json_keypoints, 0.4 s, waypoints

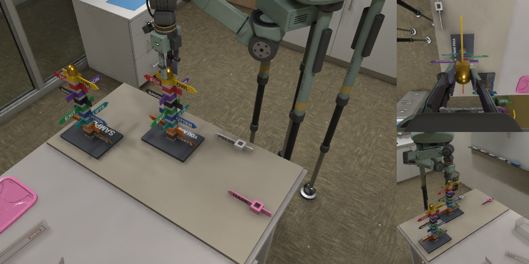R 650 83 1094, 0 0 -100, 88 48 0, 31. Base. Camera 970 993 1802, -29 -63 -72, -91 42 0
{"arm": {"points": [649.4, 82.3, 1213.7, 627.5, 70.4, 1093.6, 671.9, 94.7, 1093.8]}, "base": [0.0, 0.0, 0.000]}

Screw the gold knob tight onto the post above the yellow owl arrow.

{"arm": {"points": [648.4, 80.5, 1213.7, 630.8, 90.6, 1093.6, 666.9, 70.9, 1093.7]}, "base": [0.2, -0.4, 0.000]}
